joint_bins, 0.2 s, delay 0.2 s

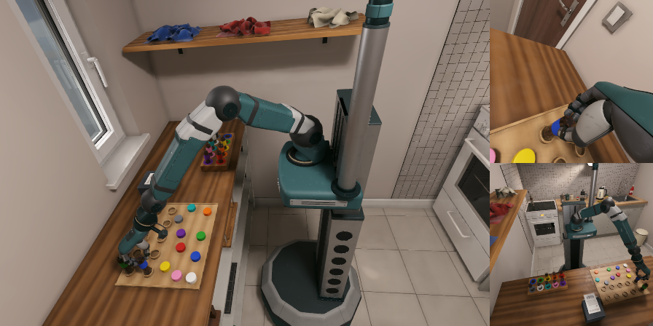R joints -34 49 88 5 0, 605 381 99, 0 0 -100, 83 55 1, 21, tips 15 29 124, 21 65 126, 4 65 125. Torso joints 727. Base. Camera 118 817 870, 16 -76 -62, -99 -13 -10

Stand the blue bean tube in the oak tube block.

128 124 129 131 128 14 128 128 128 128 128 128 128 128 128 128 128 128 128
